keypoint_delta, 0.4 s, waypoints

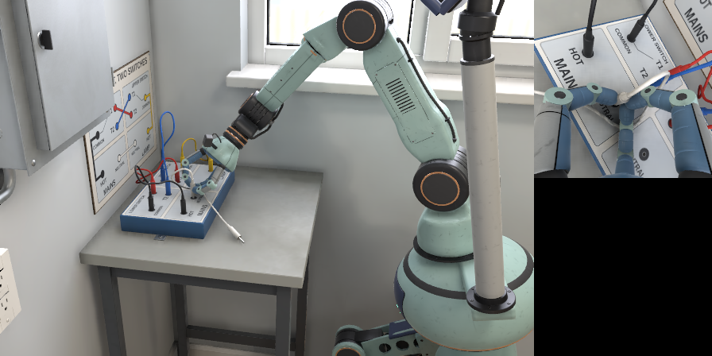R -175 603 1209, -63 68 -36, -47 4 88, 8, tips 0 -15 133, 8 7 130, -4 8 131. Base. Camera 1465, 1 43 90, 100 -1 0

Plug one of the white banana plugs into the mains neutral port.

R484474493538527494518529534t500493501i512504503m483503503 B500500500
